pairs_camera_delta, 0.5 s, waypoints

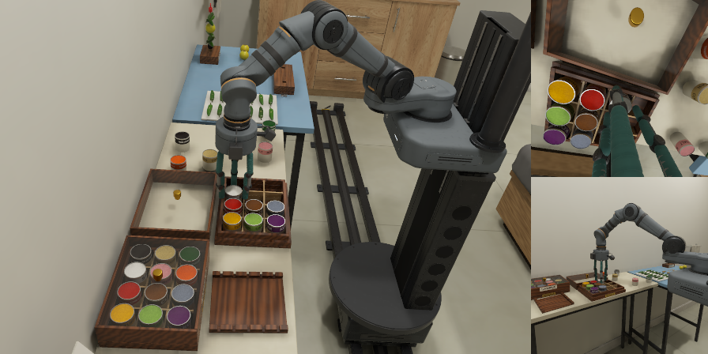R -84 33 1190, -8 80 60, -88 -34 33, 54. Base. Camera 802, 7 -80 -60

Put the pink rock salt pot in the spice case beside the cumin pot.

position x=+33 y=-77 z=+48 rotation rx=+0.0 ry=+0.0 rz=+0.0 | base forward=+0 left=+1 turn_left=+0.0
